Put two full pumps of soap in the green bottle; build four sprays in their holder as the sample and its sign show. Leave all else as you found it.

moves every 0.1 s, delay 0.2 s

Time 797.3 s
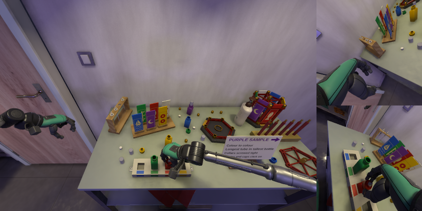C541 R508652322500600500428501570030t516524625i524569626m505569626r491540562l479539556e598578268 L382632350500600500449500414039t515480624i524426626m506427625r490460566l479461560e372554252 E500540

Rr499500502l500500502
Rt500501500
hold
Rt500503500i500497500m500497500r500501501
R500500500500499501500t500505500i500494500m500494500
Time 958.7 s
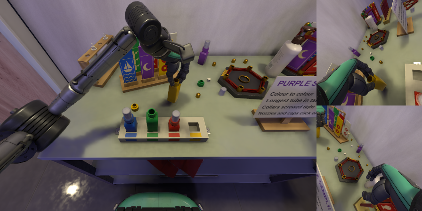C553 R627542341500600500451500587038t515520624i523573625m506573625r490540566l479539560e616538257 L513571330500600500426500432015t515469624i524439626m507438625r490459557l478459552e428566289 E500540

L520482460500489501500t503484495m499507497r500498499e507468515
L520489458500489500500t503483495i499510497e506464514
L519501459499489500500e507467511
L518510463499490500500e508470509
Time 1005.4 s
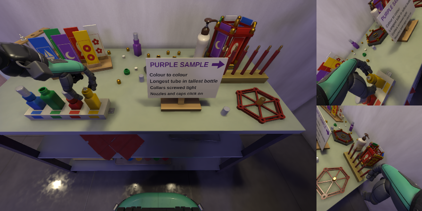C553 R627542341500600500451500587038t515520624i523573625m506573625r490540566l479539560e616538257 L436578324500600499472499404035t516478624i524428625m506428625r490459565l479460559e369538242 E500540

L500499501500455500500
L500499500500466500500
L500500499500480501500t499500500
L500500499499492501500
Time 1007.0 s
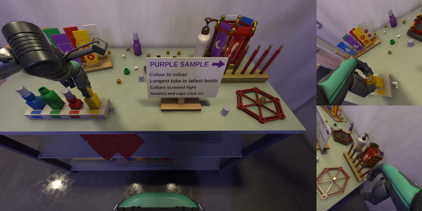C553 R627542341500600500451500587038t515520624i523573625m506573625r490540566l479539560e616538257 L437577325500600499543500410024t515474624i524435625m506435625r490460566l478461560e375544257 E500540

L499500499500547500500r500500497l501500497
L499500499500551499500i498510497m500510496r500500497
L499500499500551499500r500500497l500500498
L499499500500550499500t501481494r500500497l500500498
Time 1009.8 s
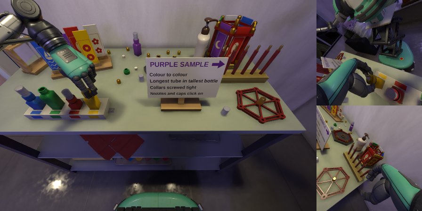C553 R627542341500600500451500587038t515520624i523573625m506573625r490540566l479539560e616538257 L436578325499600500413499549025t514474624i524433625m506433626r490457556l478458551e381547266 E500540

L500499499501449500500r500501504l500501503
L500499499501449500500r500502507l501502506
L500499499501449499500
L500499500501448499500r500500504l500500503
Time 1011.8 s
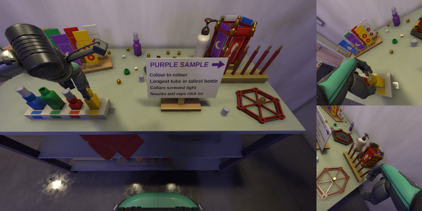C553 R627542341500600500451500587038t515520624i523573625m506573625r490540566l479539560e616538257 L437578325500600500550500413034t515478624i524429625m506429626r490459566l479461559e377546259 E500540

L500500500500503500500t500496500i500505500m500506500
L500499500500506500500t500501500i500505500m500503500
L500500499500516500500i500505500m500500499
L500500499500528500500i500506500
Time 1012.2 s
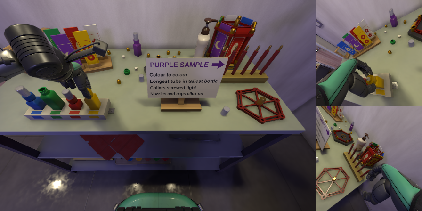C553 R627542341500600500451500587038t515520624i523573625m506573625r490540566l479539560e616538257 L437578325500600500546500411024t515474624i524435626m506435626r490459566l479461559e376545258 E500540

L499500498500540500500t500493499i499502499m500504499
L500500499500496500500t501482495i499507497m500510497r500500497l500500498
L500499500t502473492i498510496m500513495l501500497
Lt502472491i498511496m500514494r500500497
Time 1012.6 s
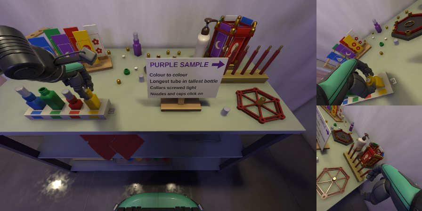C553 R627542341500600500451500587038t515520624i523573625m506573625r490540566l479539560e616538257 L436578325500600499509499400023t516475624i524438626m506436625r490459566l479461559e373543251 E500540

Lt502474491i498511496m499515494r500500497l501499497
Lr500500497
Lt501479493i498509497m500513495l500500498
L500500500500498500500t500492498i499503499m501505498r500500501l500501501
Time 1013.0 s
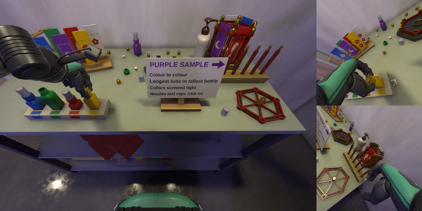C553 R627542341500600500451500587038t515520624i523573625m506573625r490540566l479539560e616538257 L437578325500600499529499404019t516472624i524439625m506436626r490460562l479460556e374544253 E500540

L500500500500497500500t500501500i500499500m501500500
L500499500500496500500t500501500i500499500m500499500
L500499500500495500500t500501500i500498500m500498500r500500501
L500500500500493500500t500502500i500498500m500498500
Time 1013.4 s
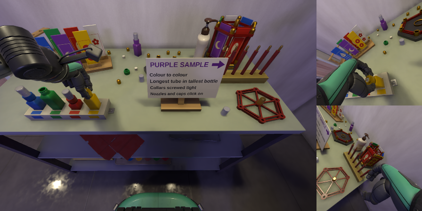C553 R627542341500600500451500587038t515520624i523573625m506573625r490540566l479539560e616538257 L437578325500600499532499405023t515474624i524438625m506435626r490460562l479461556e374545254 E500540

L500500500500490500500t500504500i500494500m500495500l500500501
L500500500500489500500t500505500i500491500m500494499r500500502l500500502
L500500500500490500500t500503500i500493500m500496499
L500499499500493500500t500501500r500500502l500500502
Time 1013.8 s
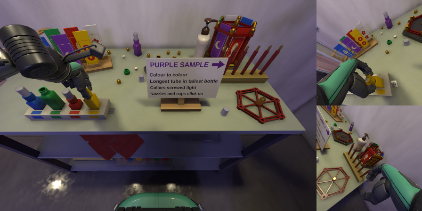C553 R627542341500600500451500587038t515520624i523573625m506573625r490540566l479539560e616538257 L437578325500600500543499410030t515477624i524434625m506431626r490460563l479461557e377546258 E500540

Lr500500502
L500500500
hold
hold
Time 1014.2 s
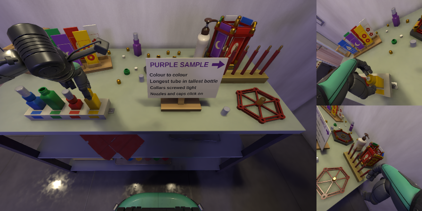C553 R627542341500600500451500587038t515520624i523573625m506573625r490540566l479539560e616538257 L437578325500600500551500414036t515479624i524428625m506428625r490460566l478461559e378547260 E500540

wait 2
L499499500t500495500i500504500m500504500
L499499501
L499499501500502500500i500504500m500504500
L499499500500503500500t500496500i500505500m500504500
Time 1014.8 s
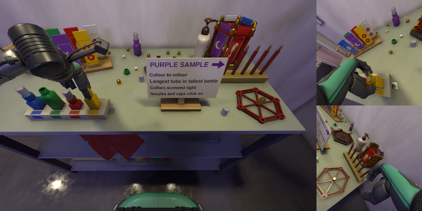C553 R627542341500600500451500587038t515520624i523573625m506573625r490540566l479539560e616538257 L437578325500600500550500414030t515475624i524431625m506431625r490460566l478461559e378547260 E500540

L500500499500504500500t500496500m500504500
L500500500501506500500i500505500m500505500
L500500500500515500500t500499500i500501500m500501500
L500500499500527500500t501489497i499504499m500504498r500500499l501500499
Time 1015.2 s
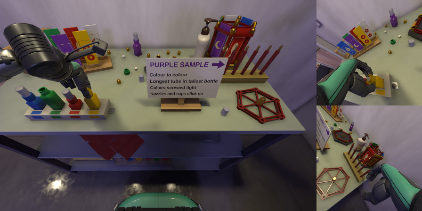C553 R627542341500600500451500587038t515520624i523573625m506573625r490540566l479539560e616538257 L437578325500600500545500411024t515474625i524435625m506434625r490460566l478461559e376546258 E500540

L500500499500538500500t501478493i498508497m499508496r500500497l501499498
L500500499500545500500t502472490i498512496m499511495l501499497
L499500499500549500500t501474491r500500497
L499500500501549500500t501474491i498513496m500512496r500500497l500500498
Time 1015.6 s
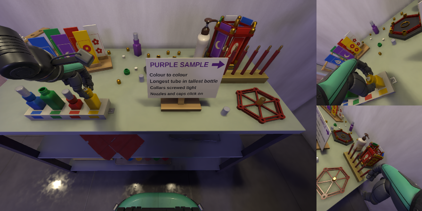C553 R627542341500600500451500587038t515520624i523573625m506573625r490540566l479539560e616538257 L437578325499600499495499400021t516471624i523436625m506435625r490460564l479460557e371540246 E500540

L499499500501549499500r500500497l500500498
L499500500500549499500r500500497l500500498
L498500501500549500500e504506515
L499500501500550500500m500512495r500499497l500499498
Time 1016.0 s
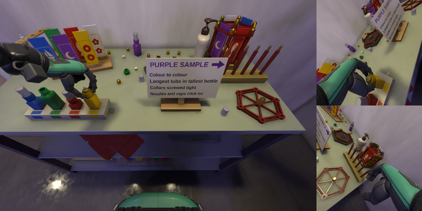C553 R627542341500600500451500587038t515520624i523573625m506573625r490540566l479539560e616538257 L437578325499600499430499428021t516471624i523436625m506435625r490460560l479460554e369538242 E500540

L499500500500550500500
L500500500500548500500
L500500500499541500500t500475491r500499498l500499498
L500500500499532500500
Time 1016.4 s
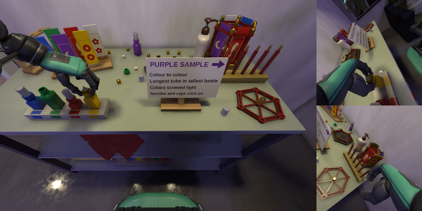C553 R627542341500600500451500587038t515520624i523573625m506573625r490540566l479539560e616538257 L436578325500600501400500492021t516471624i523436625m506435625r490459558l479459553e374543253 E500540

L499500500500526501500
L499500500500522501500r499499499
L500500500500515501500
L500500500500510501500
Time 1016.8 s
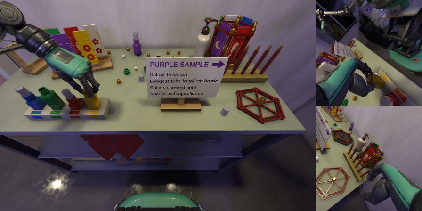C553 R627542341500600500451500587038t515520624i523573625m506573625r490540566l479539560e616538257 L436578325500600500406500533020t515471624i523436625m506435625r490458556l478458551e380547263 E500540

L500500500500507500500
L500500500500507500500
L499500500500507501500
L500500500500508501500
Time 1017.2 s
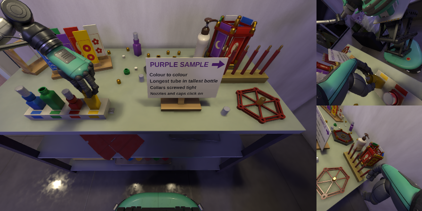C553 R627542341500600500451500587038t515520624i523573625m506573625r490540566l479539560e616538257 L436578325500600500410500543020t515471624i523436625m506435625r490458556l478458551e381548266 E500540

L500500500500513500500
L499500500500516500500e509498512
L500500500500512501500
L500500500
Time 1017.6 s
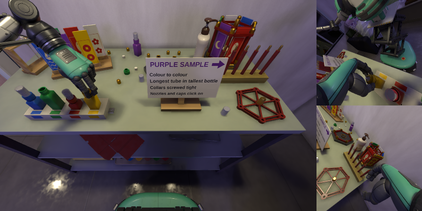C553 R627542341500600500451500587038t515520624i523573625m506573625r490540566l479539560e616538257 L436578325500600500420500560020t515471624i523436625m506435625r490458556l478458551e385548270 E500540

hold
hold
L499500500500498500500t500481494i499510497m500509497r500499500
L499500500500497500500t500493498i500503499m500503499r500499500
